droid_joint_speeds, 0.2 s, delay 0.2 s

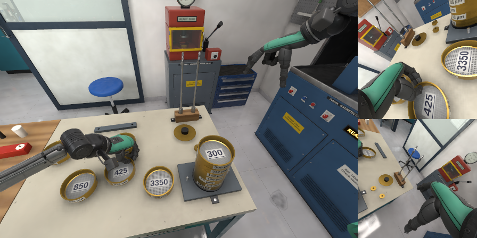R joints 56 62 -16 96 81 -92 -10, 514 -367 1108, -1 -1 -100, 87 48 -1, 96, tips 15 -12 123, 24 105 124, 6 106 125, -10 40 66, -21 39 60. L joints 51 52 -65 111 55 -50 11, 470 99 828, 1 -2 -100, -70 71 -2, 5, tips 16 -38 122, 23 -59 124, 6 -58 124, -10 -40 64, -22 -40 58. Torso joints 261. Base. Camera 132 -16 1321, 72 -15 -67, -18 -98 2

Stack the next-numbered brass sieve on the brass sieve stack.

[0.00, 0.00, 0.00, 0.00, 0.00, 0.00, 0.00, 0.00, 0.000, 0.000, 0.000, 0.000, 0.000, 0.000, 0.000, 0.000, 0.000, 0.000, 0.000, 0.000, 0.000, 0.000, 0.000, 0.00, 0.00, 0.00, 0.00, 0.00, 0.00, 0.00, 1.00, 0.002, -0.018, 0.000, 0.000, 0.024, 0.000, 0.000, 0.018, 0.000, 0.000, 0.000, 0.000, 0.000, 0.000, 0.000, 0.000, 0.000, 0.000, 0.00]
